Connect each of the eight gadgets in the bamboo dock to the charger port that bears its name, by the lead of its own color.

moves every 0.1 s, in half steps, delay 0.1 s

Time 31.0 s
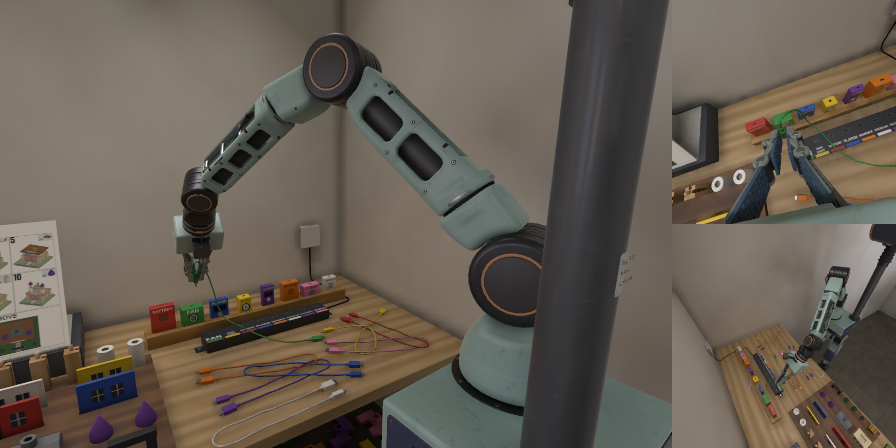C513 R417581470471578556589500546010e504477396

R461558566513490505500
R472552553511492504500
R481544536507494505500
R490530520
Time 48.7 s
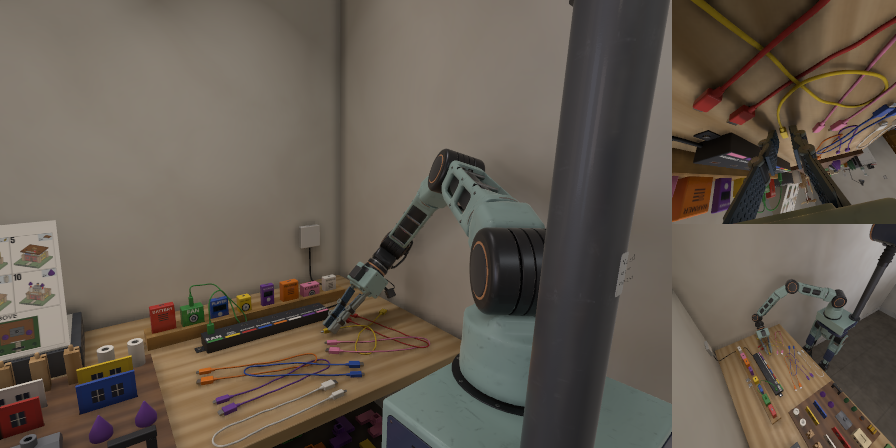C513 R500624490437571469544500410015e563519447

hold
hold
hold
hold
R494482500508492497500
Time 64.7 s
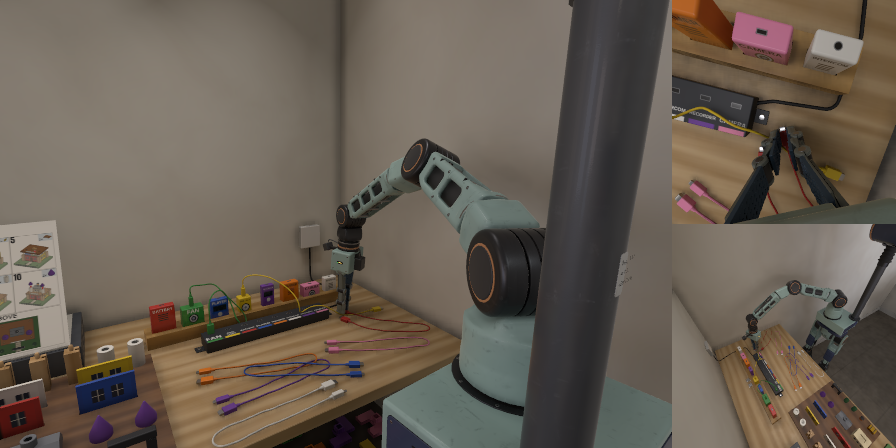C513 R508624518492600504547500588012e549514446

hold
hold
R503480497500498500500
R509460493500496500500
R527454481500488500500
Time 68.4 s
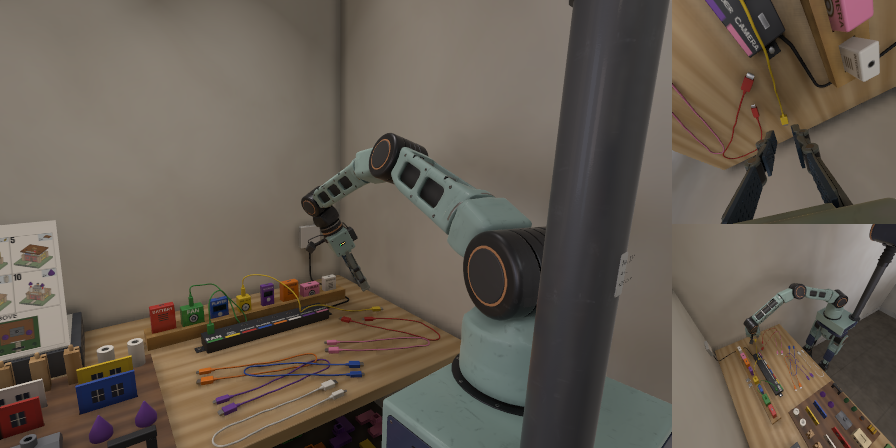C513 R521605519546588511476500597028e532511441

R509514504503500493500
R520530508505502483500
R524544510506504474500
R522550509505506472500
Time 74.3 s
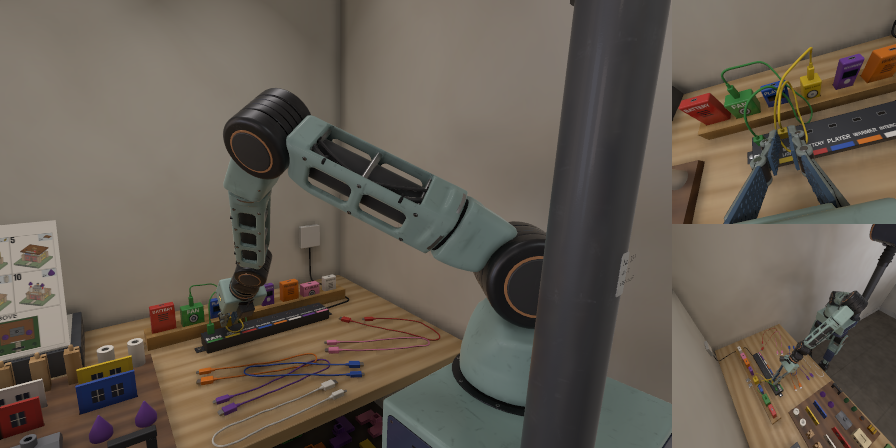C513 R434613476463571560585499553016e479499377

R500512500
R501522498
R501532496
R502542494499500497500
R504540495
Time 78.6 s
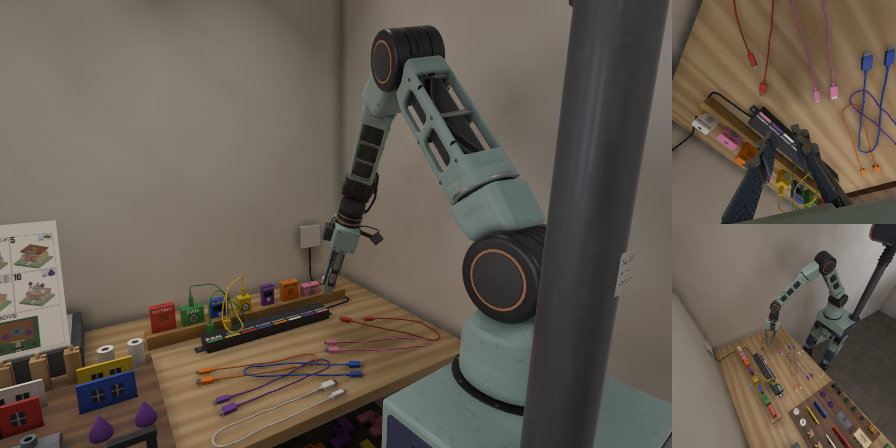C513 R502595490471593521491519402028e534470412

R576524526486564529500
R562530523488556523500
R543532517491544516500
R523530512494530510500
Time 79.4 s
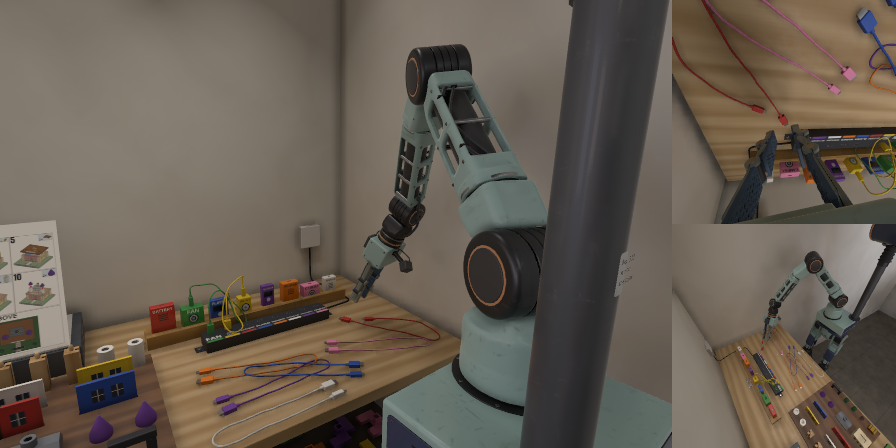C513 R519605496464589529437500422028e544475420

hold
R500500500500500500500
hold
R498502499501500503500
R493516508505494509500
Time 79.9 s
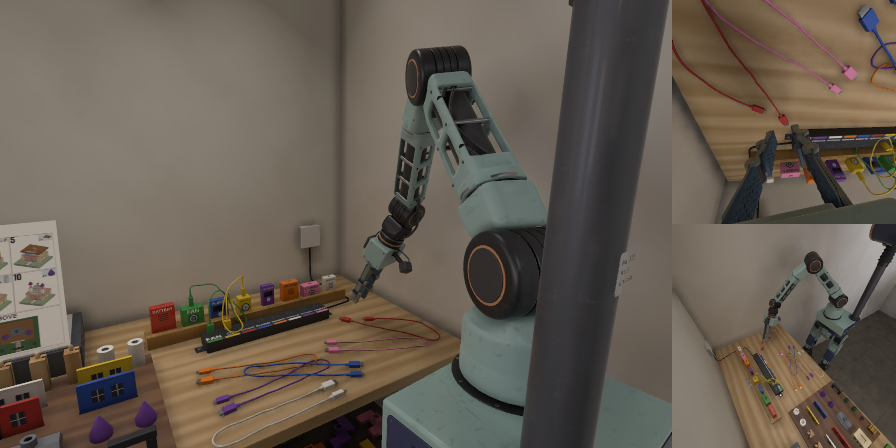C513 R519605497463588529437500422028e544475421

R487530516509488514500
R485542522512484520500
R483546521514482523500
R486546518516482524500
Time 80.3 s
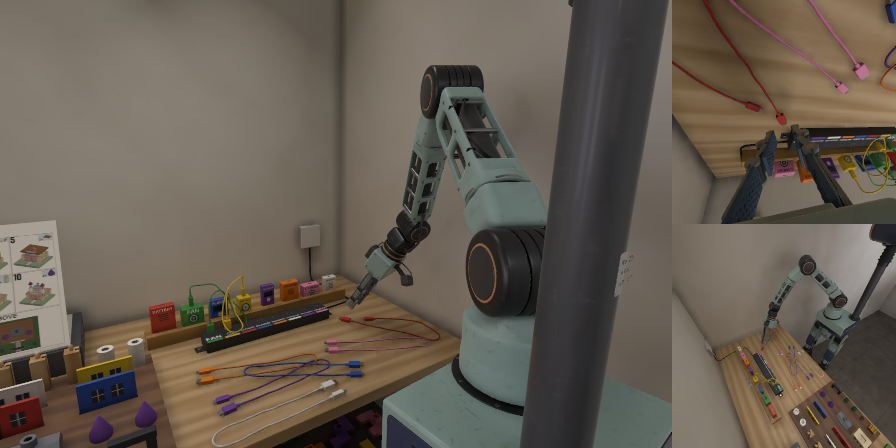C513 R516613500449580531446498416028e555484430

R488544514515484521500
R490540509509488514500
R493538506505494509500
R494528504
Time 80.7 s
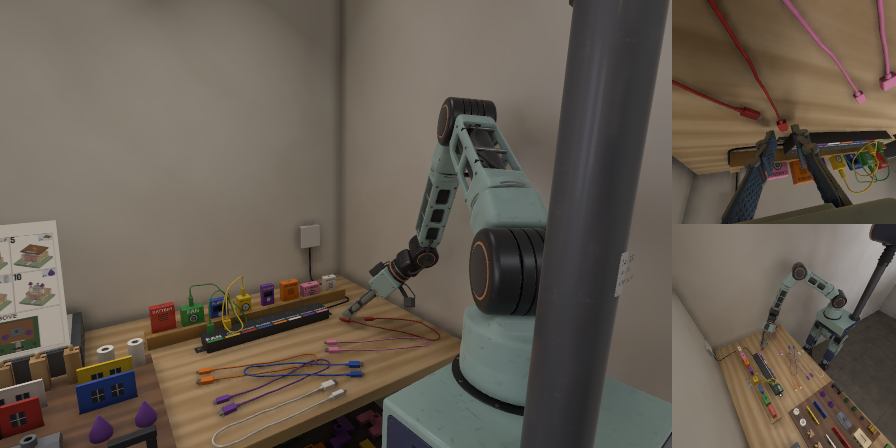C513 R514621502438572531454499411028e563493437

R499518502
R500508500
hold
hold
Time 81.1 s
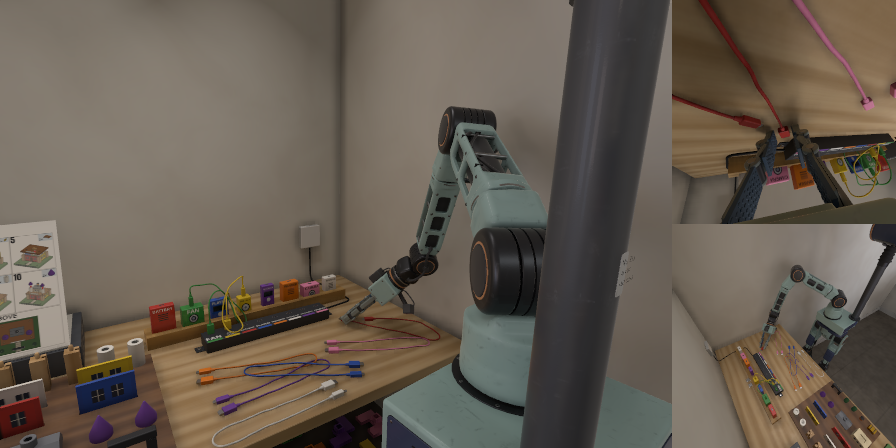C513 R513624503437571532454500411028e564498439

R500504500499500497472
hold
R501504498500500500500
hold
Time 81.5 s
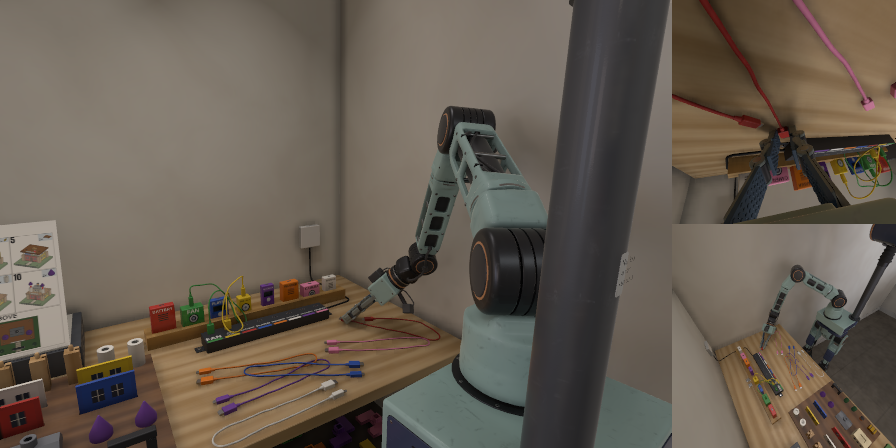C513 R513624503437571532454500411017e564497439

hold
hold
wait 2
R501482498504494495500
R503460497509486488500
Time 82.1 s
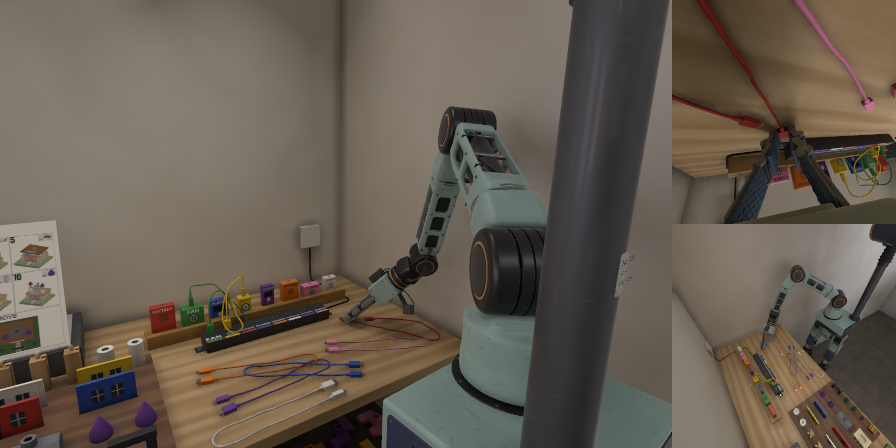C513 R513624503437571532454500411016e564496438

R504430495517476483500
R506412491524466477500
R506396485531458471500
R504390478535454467500
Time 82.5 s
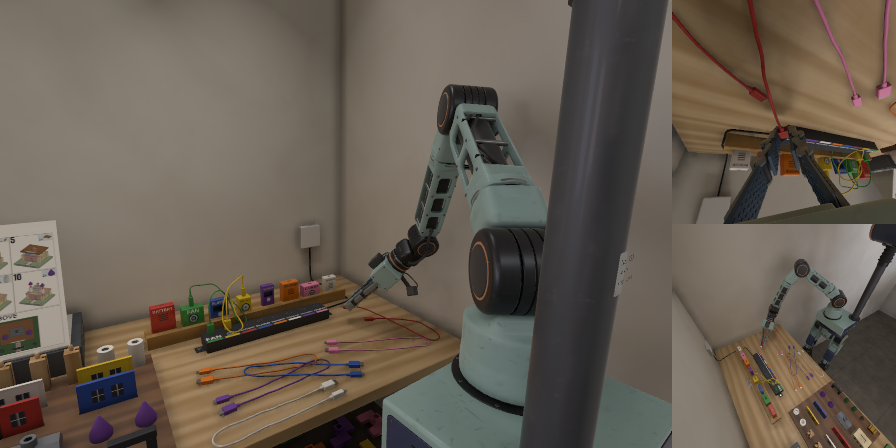C513 R514611502440574531470516406016e561486432

R500388472536452465500
R493390465536450465500
R477398454535450467500
R461414446535450467500
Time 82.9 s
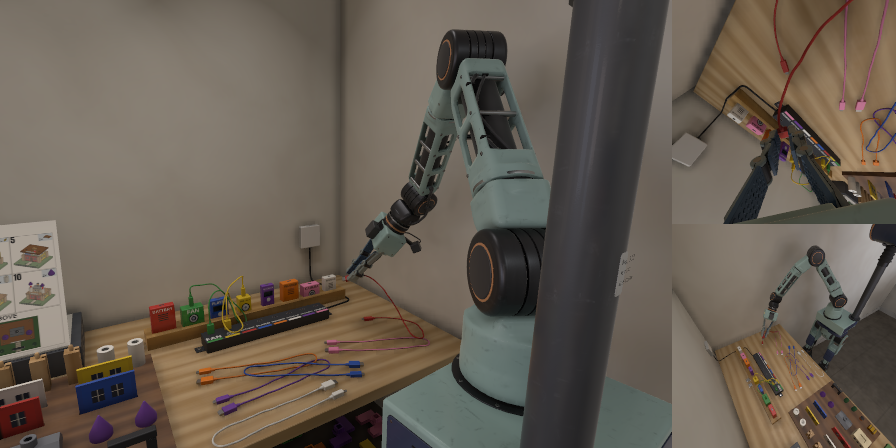C513 R514584495450580533517546413016e554464408

R438440441538450465500
R417466439538452465500
R402496448535452467500
R398518459534452468500
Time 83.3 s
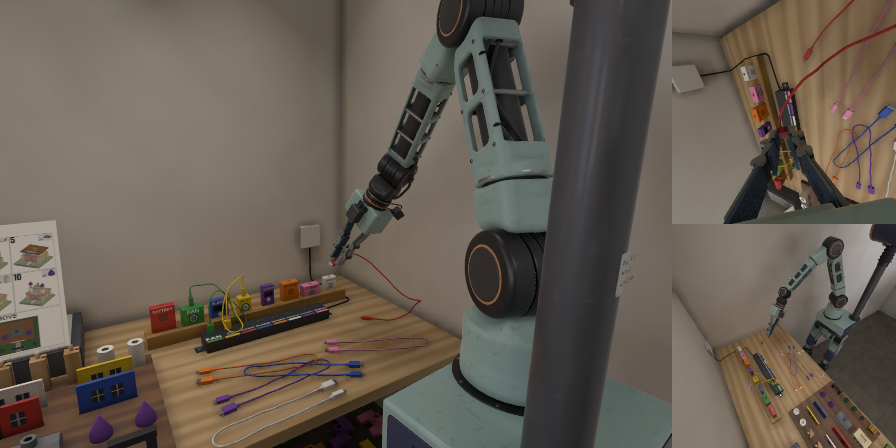C513 R499573482458582539558557442016e548457393

R396536475534452468500
R395546488537452467500
R396552501537452467500
R400556512537452467500
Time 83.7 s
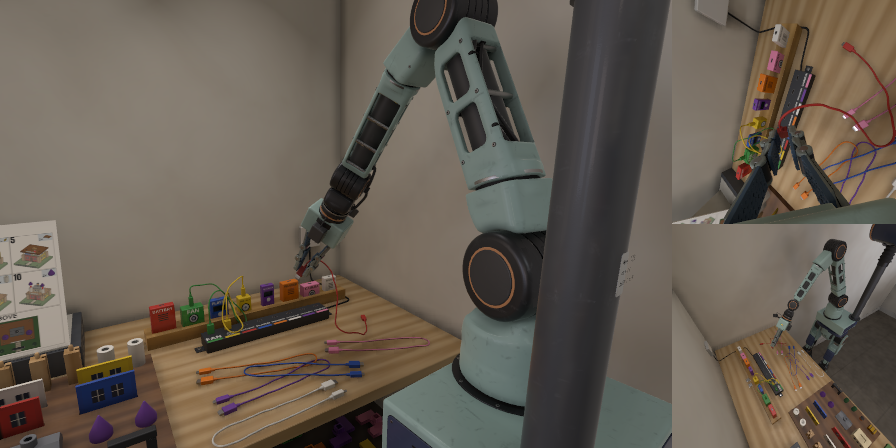C513 R480580478462581545583551477016e540459397

R408562521537452467500
R413570523536454469500
R420578522537454467500
R431580517536454469500
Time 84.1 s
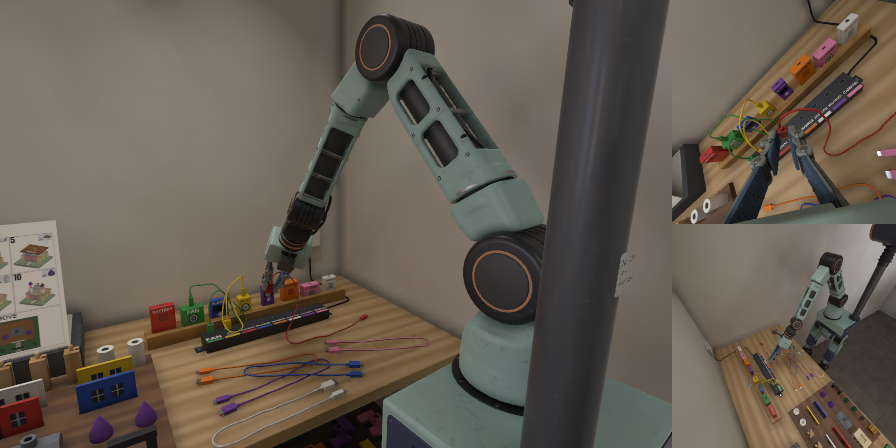C513 R459594481464577553593528522016e521471404

R443568507529462475500
R457554500522472483500
R473532493513484490500
R482516491
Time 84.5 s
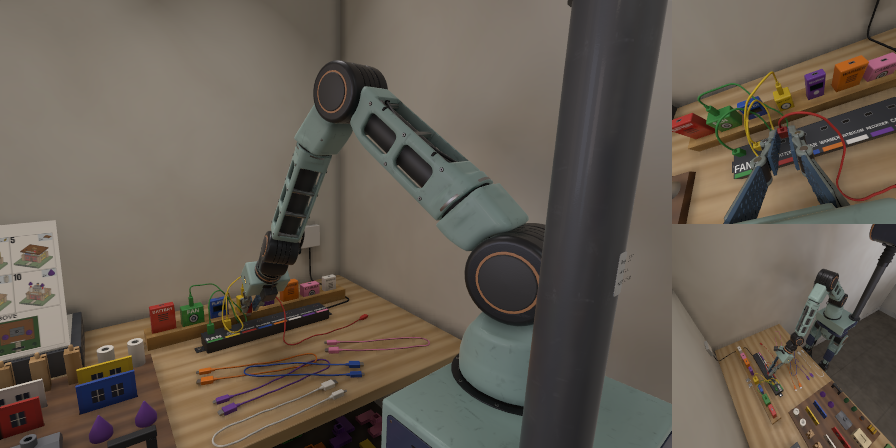C513 R446608483462572559586503551016e506484408

R491504496
R494502498500500500500
hold
hold
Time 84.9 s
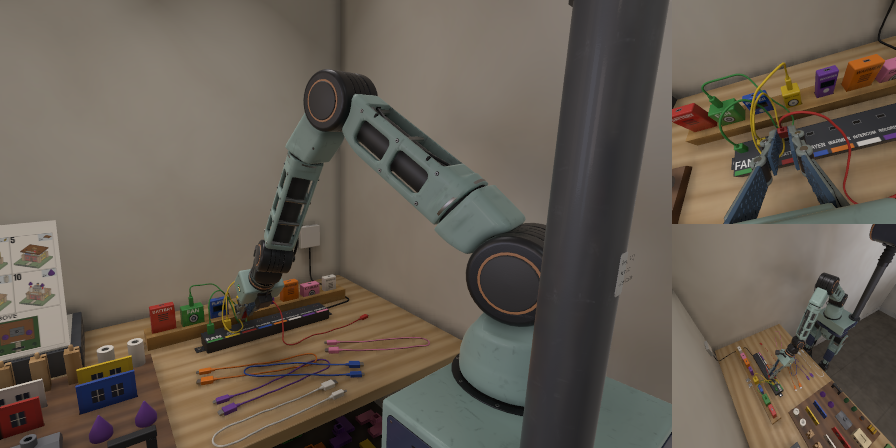C513 R443610482462571559584500554016e503486407

hold
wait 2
R509504504
R517508507501502498500
R513512505
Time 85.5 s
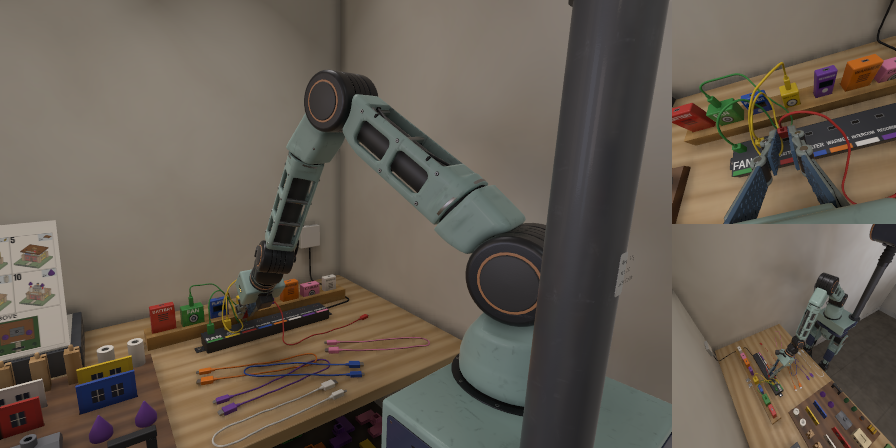C513 R445611483463571560585500553016e503487408

R502512501
R491508496
R484504491
R485500490
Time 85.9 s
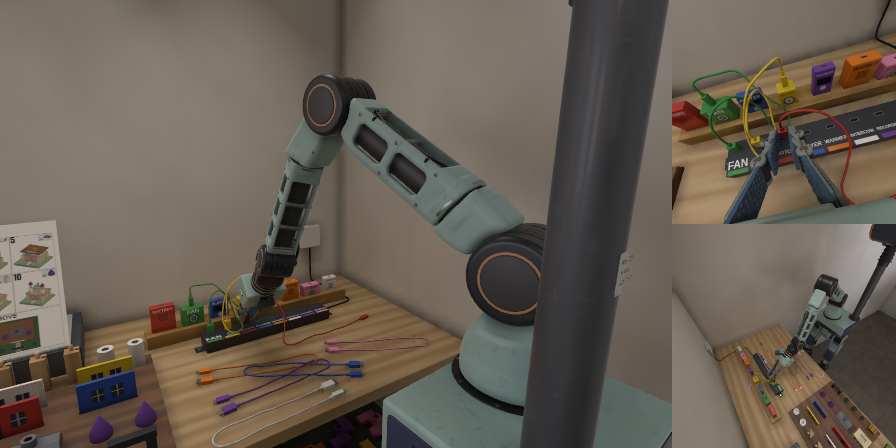C513 R444613482463571560585500553016e503488408

R487500490
R491500494
hold
R507500505
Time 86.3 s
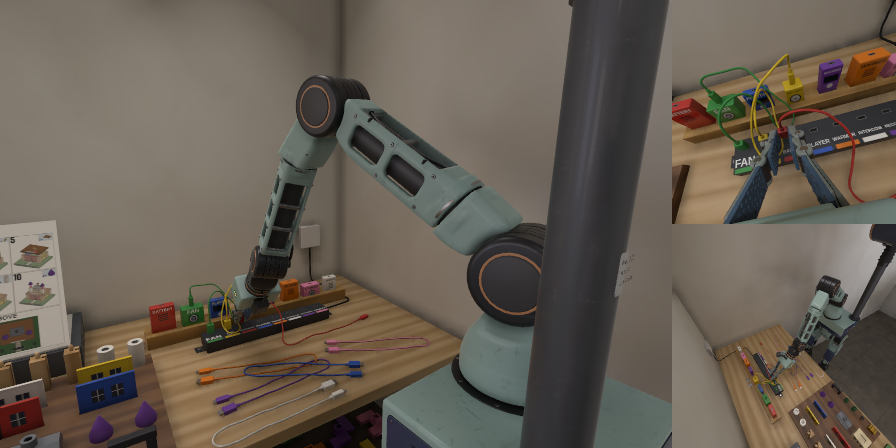C513 R442613481463571560585499553016e500488406

R514500508
R512498507
hold
hold
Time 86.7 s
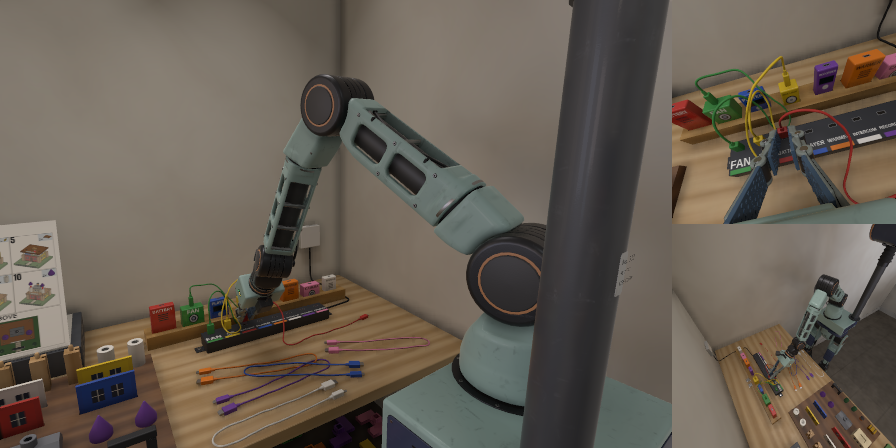C513 R444613482463571560585500553016e502488408

hold
hold
R500504500
R500508500
R500514500
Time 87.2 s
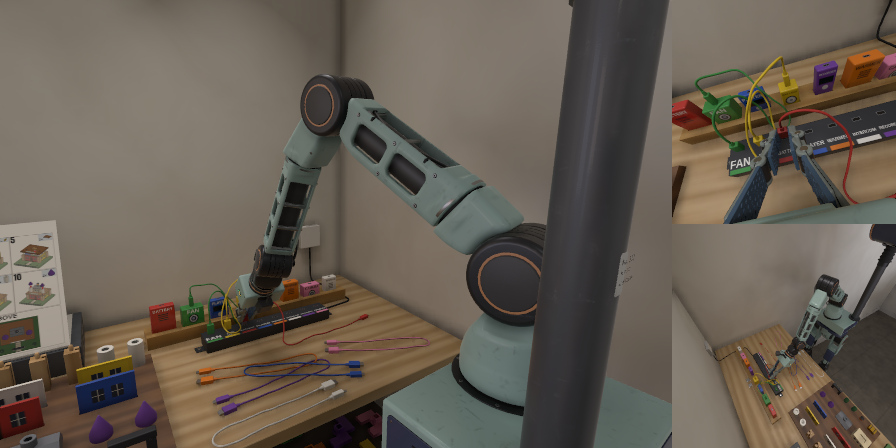C513 R444613482463571560585499553016e502488408

R503520499
R503532497
R506542496
R506538496
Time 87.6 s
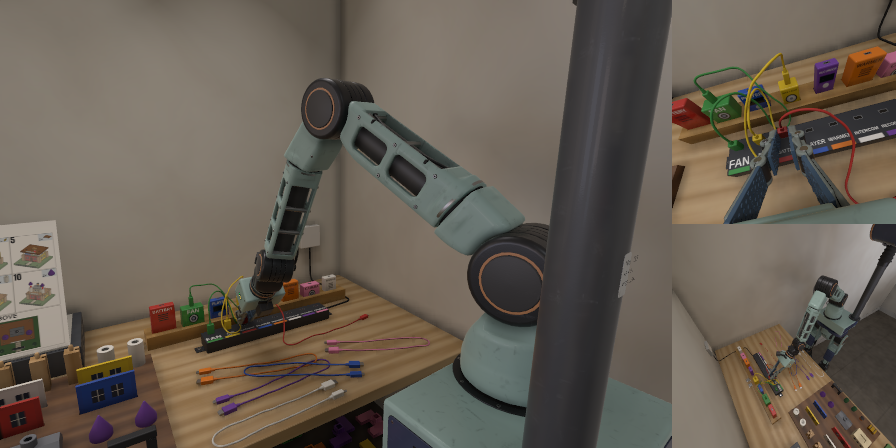C513 R444615482462569562585500553016e501491410

R506532496
hold
hold
R503512499
R499498502
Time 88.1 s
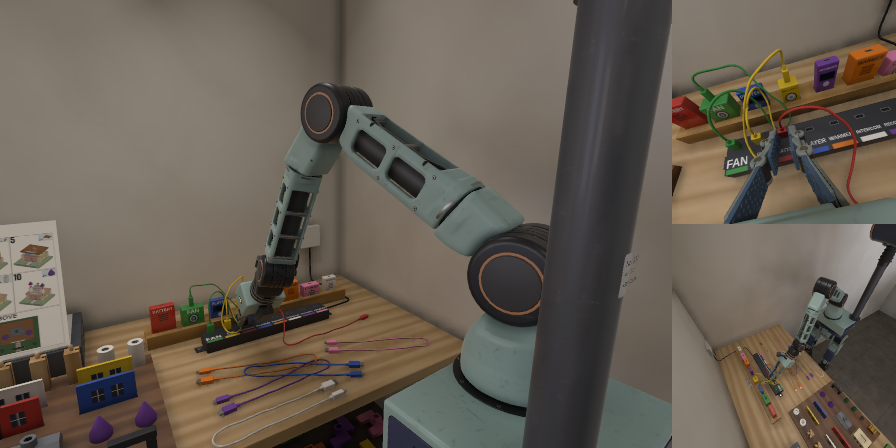C513 R443616482462568562585500553016e501491410

R499496502
hold
R500496500
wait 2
R500498500
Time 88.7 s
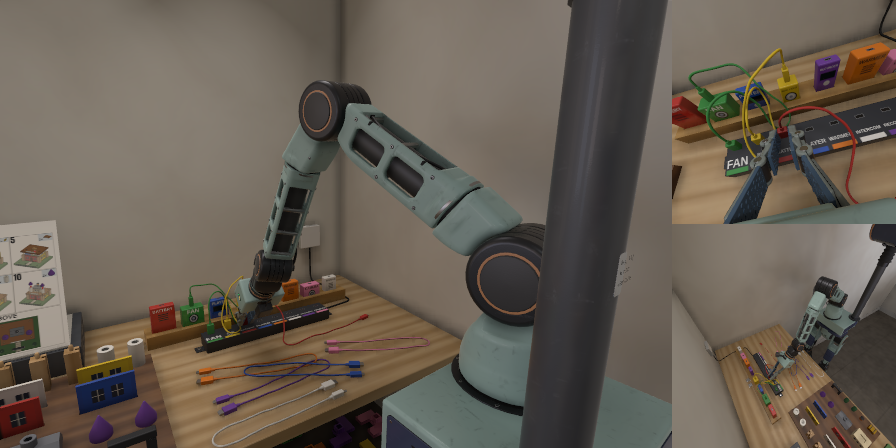C513 R443615482463571560585500553016e501490409

R500500500502500501512
hold
R500500500500500500500
hold
hold
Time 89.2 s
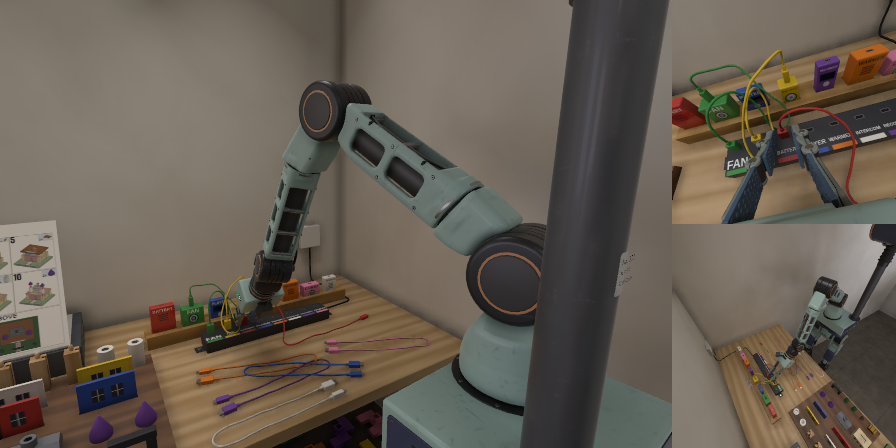C513 R443615482463571560585500553028e501490409

hold
R507486488
R519470475499496497500
R532452468497486486500
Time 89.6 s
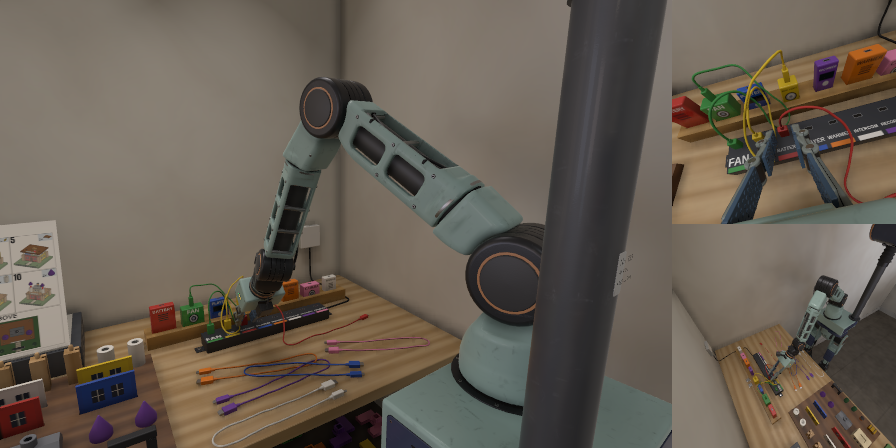C513 R444613480463571560585500553028e501489408

R546442471496472473500
R562442486494460461500
R579448506491454453500
R589456525490450449500
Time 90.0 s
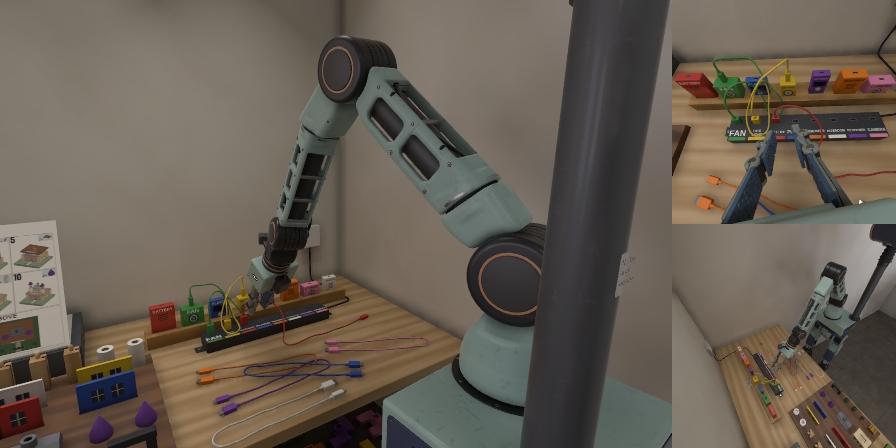C513 R458600476469583547564482575028e512473399

R590466534490450449500
R591476541490450449500
R592482543490450449500
R592490543490450449500e502516527
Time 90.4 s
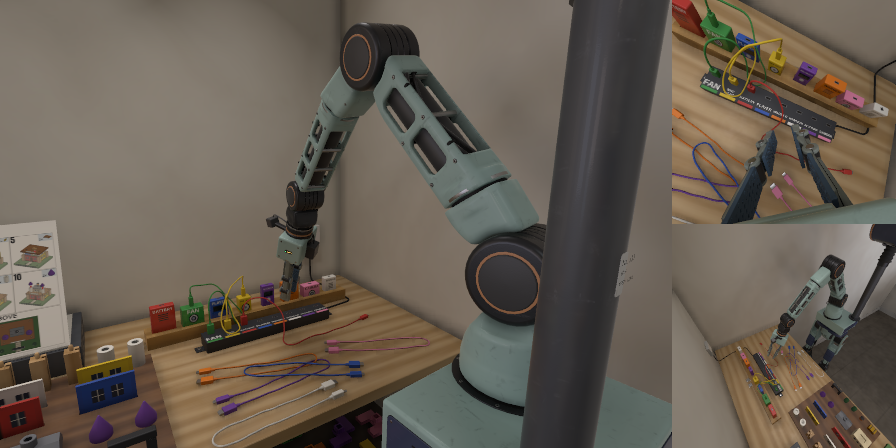C513 R475595483484593533529472592028e517471401

R593494542490450449500e494522526
R590500540492450449500
R588508539492450449500
R586518539492452449500
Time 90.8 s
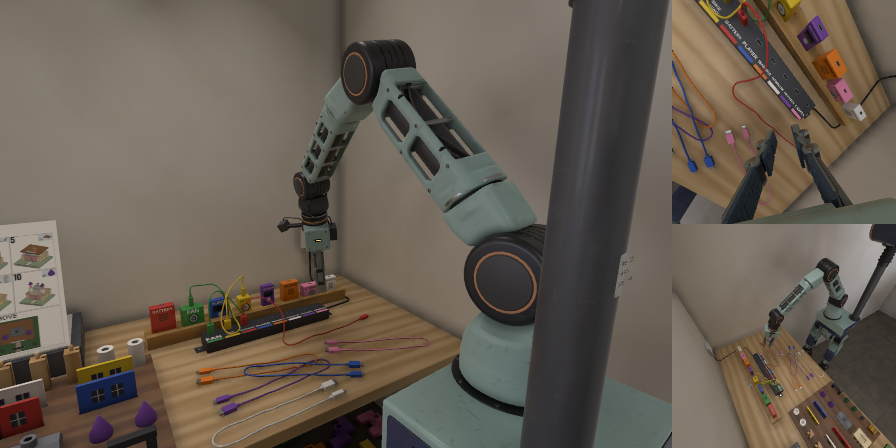C513 R494594492509596525482477596028e517475407

R584526538491452451500
R567532531493460458500
R549536522496468468500
R525534512497478480500
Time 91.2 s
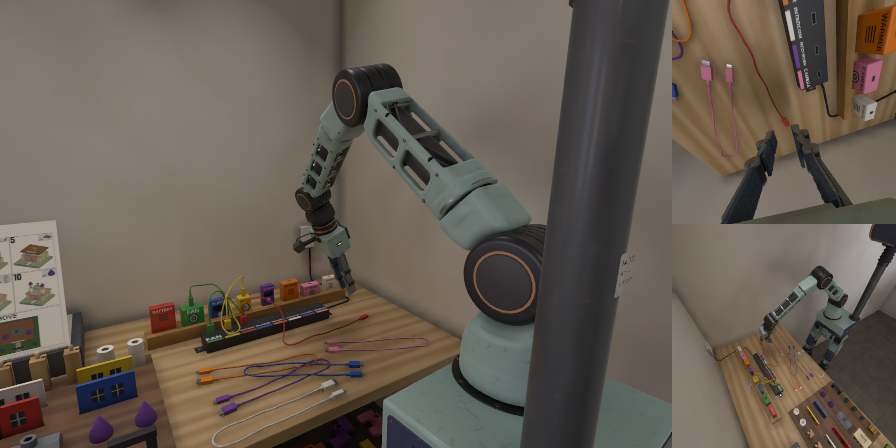C513 R512601500534590526445496583028e513485415

R513526505499488487500
R506516502
R502508501501498498500
hold
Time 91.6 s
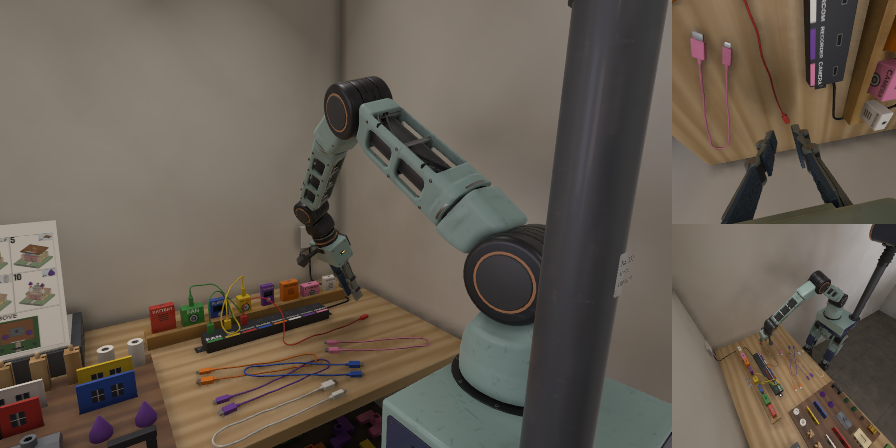C513 R514605500538588528440501580028e510488416

hold
hold
R508514507507496494500
R516532515512492487500
R521544517516488481500
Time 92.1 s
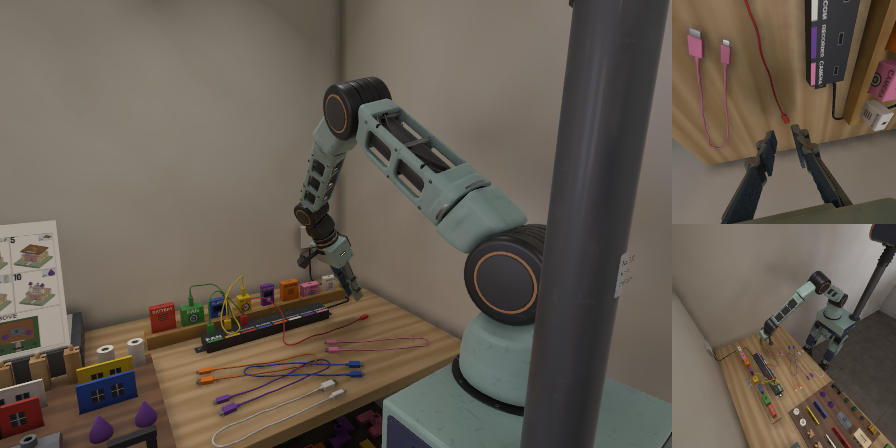C513 R515606501539587530439500579028e509489416

R520548519520486478500
R518548514519486480500
R513546512516488483500
R510542508512492487500
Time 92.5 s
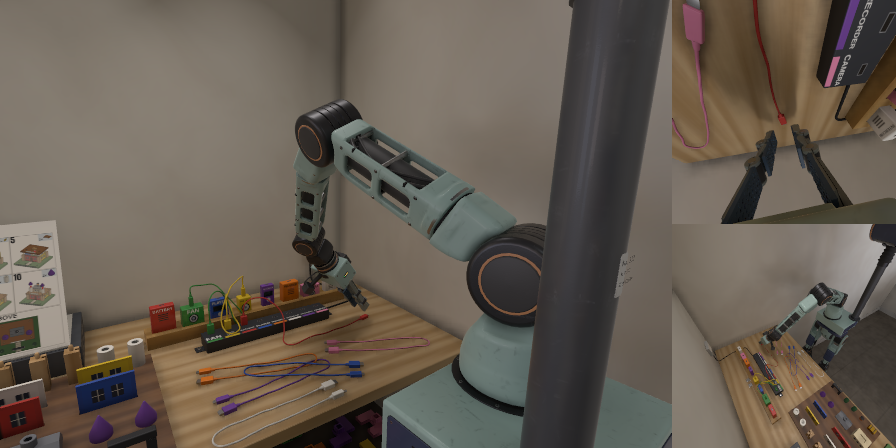C513 R519617505548575546431501572028e494503412

R506538507507496494500
R503528503
R504516501
R500508500
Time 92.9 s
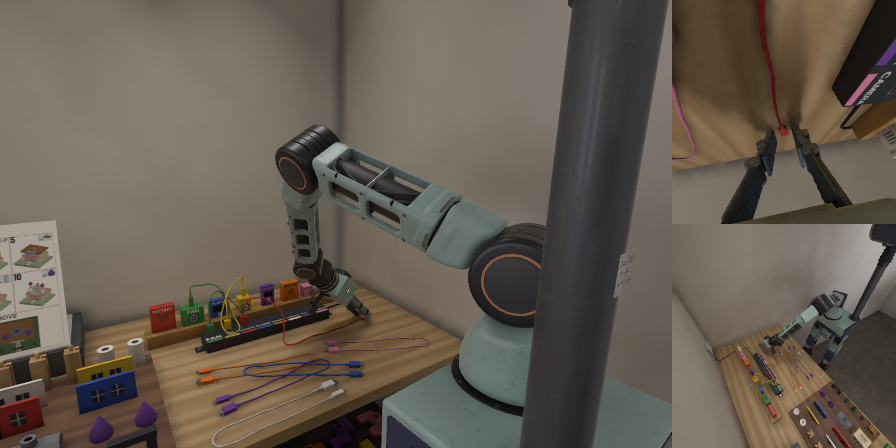C513 R520624506550571550429501570028e491509411

hold
hold
R500506500500500500490
R500506500500500500490
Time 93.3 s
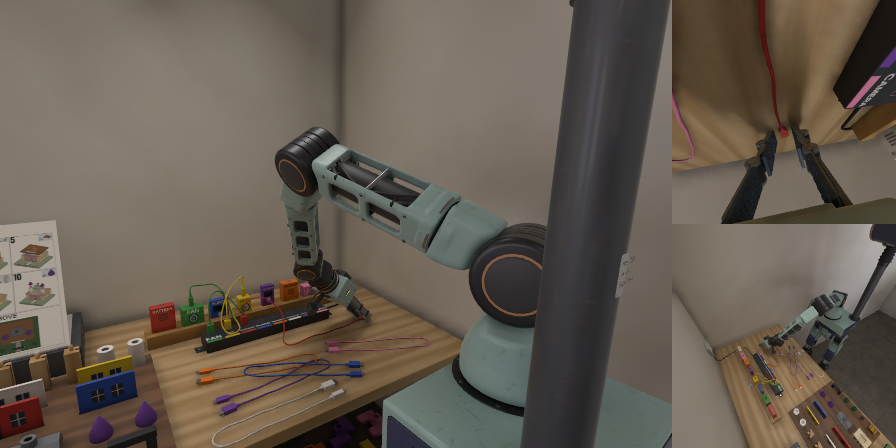C513 R521624506550571550429501570027e490510411

R500506500499500502490
R499504502499500502481
hold
R497504501
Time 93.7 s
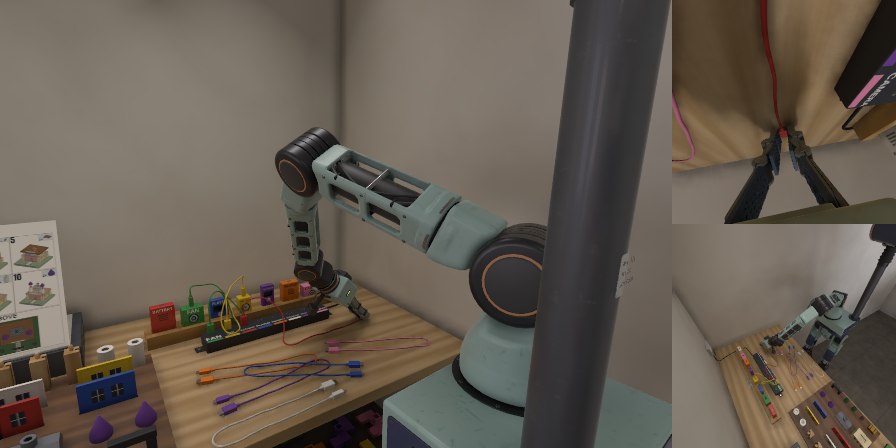C513 R521624506550571550429500571013e490510412

hold
hold
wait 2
R493484495500502504500
R485464490500506511500
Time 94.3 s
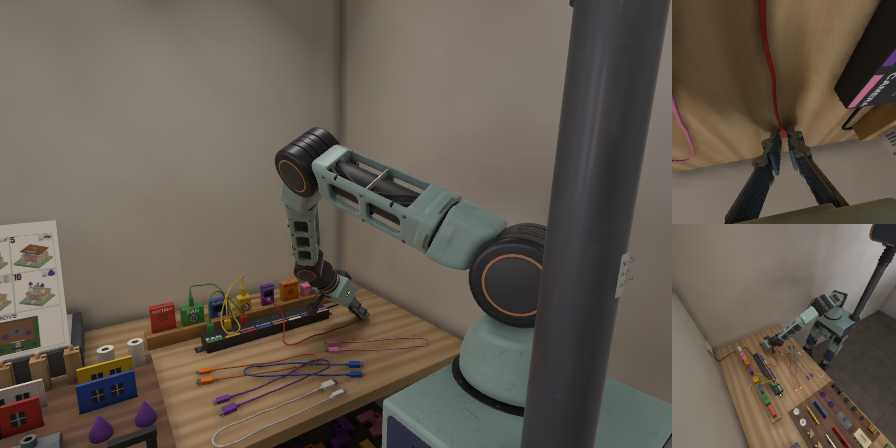C513 R521624506550571550429500571012e490510412

R471442475501514518500
R453434462501520524500e519428469
R435430446501524529500e521424459
R424432437503526531500e526424457
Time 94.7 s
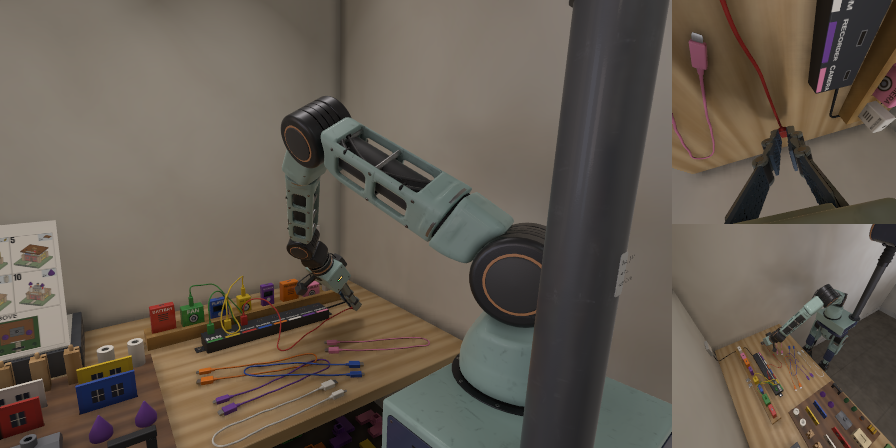C513 R512611500544577546438489578012e494498407

R420438431504528534500e525430454
R415442427503530536500e524438451
R411448426503530536500
R411452426503530536500
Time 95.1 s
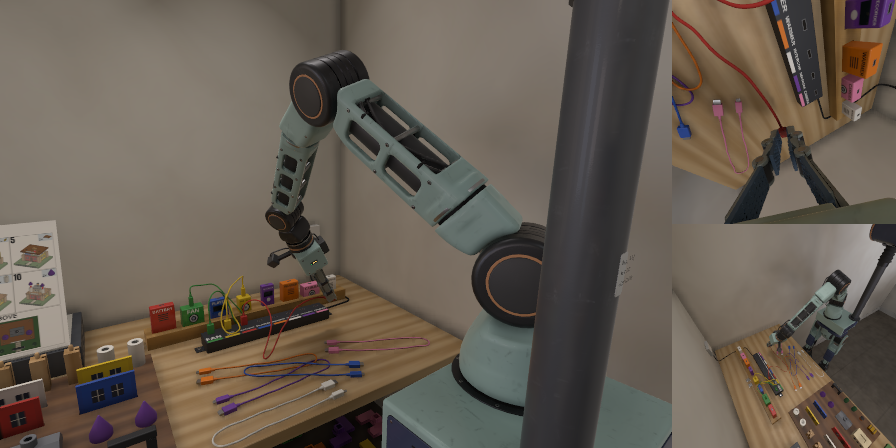C513 R492597483530586540464471589012e500480393

R410458428503528536500
R407462426502528538500
R404466427502528538500
R403470429502530538500
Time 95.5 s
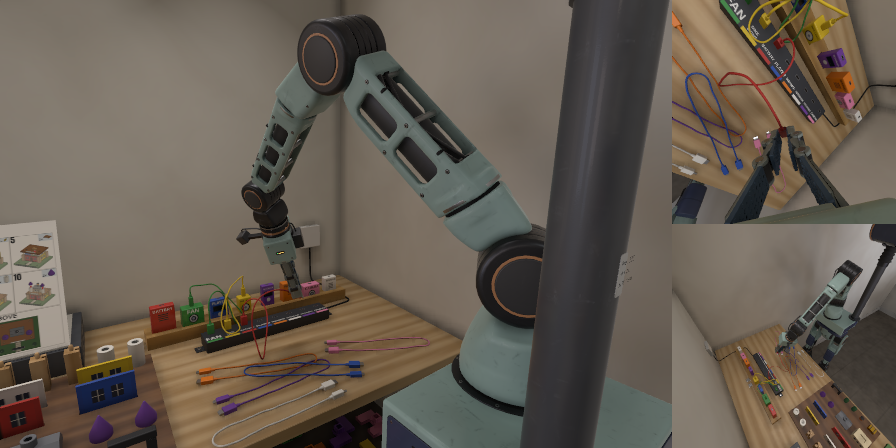C513 R472588467514591538493462592012e504472383

R401474430502530538500
R397478435505528536500
R390480441504528538500e484500448
R388486447504530538500e478508452
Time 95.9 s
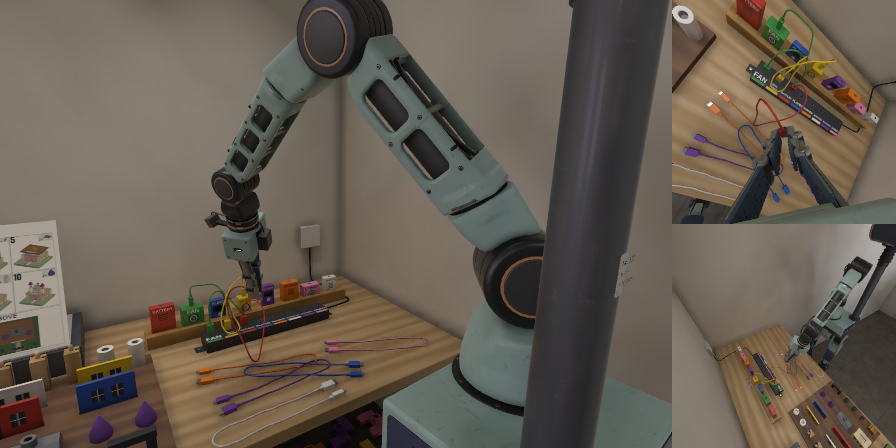C513 R450583453497592540524462589012e503470372

R384488462504530538500e470518462
R381492480504528538500
R379496506503528540500
R382498530505530541500
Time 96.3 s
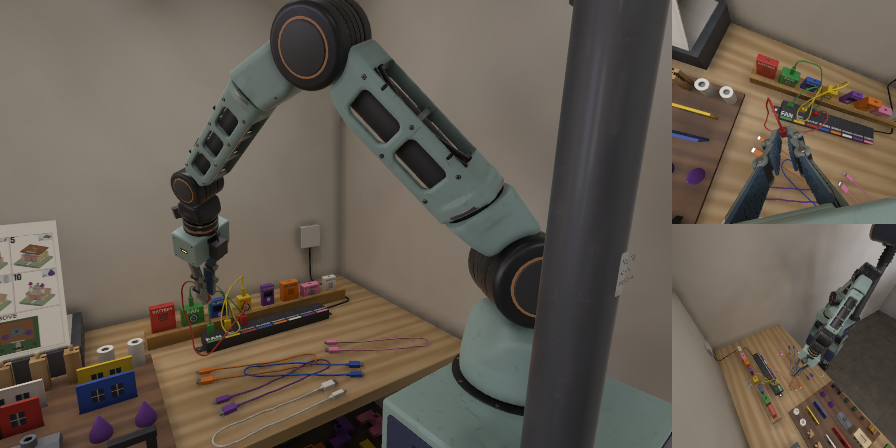C513 R424581448481587545553470579012e494476366

R390504555506530539500
R402510573506528539500
R413520588506528539500
R427528591506528539500
